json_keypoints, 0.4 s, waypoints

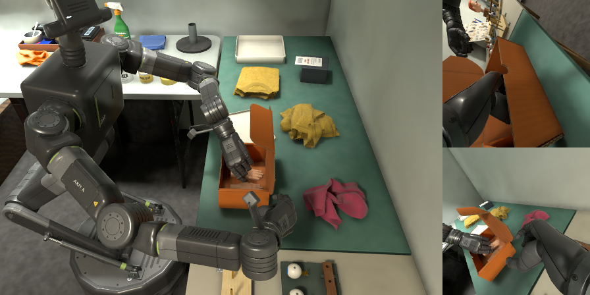R 610 -268 931, -42 73 -53, 86 51 2, 31, tips 15 15 124, 15 78 125, 6 43 74, -10 41 66, -21 39 60. L 536 -49 798, 44 12 -89, -25 97 1, 30, tips 15 -15 124, 15 -77 125, 6 -44 71, -10 -40 63, -22 -40 57. Base. Camera 606 -821 1609, -13 73 -67, 99 15 -3
{"right": {"points": [660.4, -355.8, 995.0, 588.2, -280.6, 930.4, 632.0, -255.0, 931.2], "thumb": [15.1, 15.1, 124.3], "index": [15.0, 78.3, 125.3], "middle": [5.9, 43.4, 73.9], "ring": [-9.8, 40.5, 65.9], "little": [-21.2, 39.0, 59.6]}, "left": {"points": [483.7, -63.4, 904.4, 530.2, -24.5, 797.9, 542.6, -72.7, 797.3], "thumb": [15.4, -15.4, 124.4], "index": [15.2, -76.8, 125.2], "middle": [6.3, -43.5, 71.3], "ring": [-9.9, -40.3, 63.4], "little": [-21.7, -39.5, 57.1]}, "base": [0.0, 0.0, 0.000]}

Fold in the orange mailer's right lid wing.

{"right": {"points": [651.1, -306.9, 1017.4, 598.5, -266.1, 914.5, 630.5, -228.8, 925.2], "thumb": [14.9, 14.8, 124.0], "index": [14.5, 78.2, 125.2], "middle": [5.9, 43.5, 74.8], "ring": [-9.8, 40.5, 66.6], "little": [-21.4, 39.0, 60.0]}, "left": {"points": [484.5, -64.6, 893.5, 528.6, -21.0, 787.3, 542.1, -73.4, 785.2], "thumb": [15.1, -15.0, 124.5], "index": [18.2, -86.8, 126.2], "middle": [6.3, -43.5, 71.4], "little": [-21.5, -39.5, 57.2]}, "base": [0.2, -0.1, 0.000]}
